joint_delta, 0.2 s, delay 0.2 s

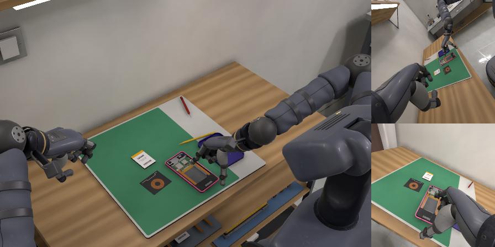R joints 109 44 -117 130 50 -52 103, 465 -62 859, -2 32 -95, 99 12 2, 69, tips 15 -11 123, 16 102 125, 7 43 75, -10 40 66, -22 39 60. L joints 99 65 -69 87 126 -87 -46, 500 299 1067, 7 -13 -99, -23 96 -14, 14, tips 17 -26 107, 17 -68 108, 6 -43 74, -10 -40 66, -21 -39 59. Torso joints 561. Base. Camera -167 533 1796, 59 -47 -66, -61 -79 2

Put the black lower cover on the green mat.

R486514500495493516493472t499524502i499486501m500500500r500500500l500500500 L500500500499500500499501t500500500i500501500m500500500r500500500l500501500 B500500500
